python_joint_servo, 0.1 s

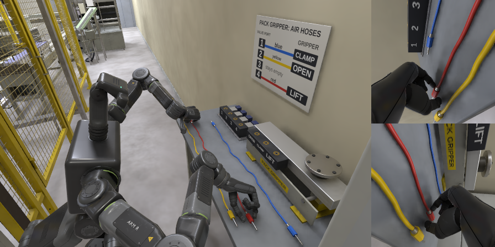R joints 118 58 -96 123 -135 102 -137, 530 -344 863, 2 -67 -74, 100 2 1, 13, tips 14 27 124, 15 66 125, 6 44 75, -10 40 66, -22 39 59. L joints 137 44 -118 123 58 -98 61, 522 286 863, 0 67 -74, -100 -1 -1, 13, tips 14 -27 124, 15 -66 125, 6 -43 75, -10 -40 67, -21 -39 60. Torso joints 116. Base. Camera 265 -716 1498, 19 83 -53, 96 -26 -7
right.servo_j([2.064, 1.017, -1.674, 2.150, -2.358, 1.784, -2.396])
right.gripper.move(0.013)
right.move_thumb(0.014, 0.027, 0.124)
right.move_index(0.015, 0.066, 0.125)
right.move_middle(0.006, 0.044, 0.075)
right.move_ring(-0.010, 0.040, 0.066)
right.move_little(-0.022, 0.039, 0.059)
left.servo_j([2.398, 0.763, -2.067, 2.148, 1.005, -1.713, 1.066])
left.gripper.move(0.013)
left.move_thumb(0.014, -0.027, 0.124)
left.move_index(0.015, -0.066, 0.125)
left.move_middle(0.006, -0.043, 0.075)
left.move_ring(-0.010, -0.040, 0.067)
left.move_little(-0.021, -0.039, 0.060)
torso.move(0.116)
base.move(0.000, 0.000, 0.000)

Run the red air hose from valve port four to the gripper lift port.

right.servo_j([2.064, 1.019, -1.675, 2.148, -2.356, 1.783, -2.397])
right.gripper.move(0.007)
right.move_thumb(0.015, 0.031, 0.124)
right.move_index(0.015, 0.061, 0.125)
left.servo_j([2.395, 0.766, -2.069, 2.145, 1.005, -1.707, 1.062])
left.gripper.move(0.006)
left.move_thumb(0.015, -0.032, 0.124)
left.move_index(0.015, -0.061, 0.125)
left.move_middle(0.006, -0.043, 0.074)
left.move_little(-0.020, -0.039, 0.060)
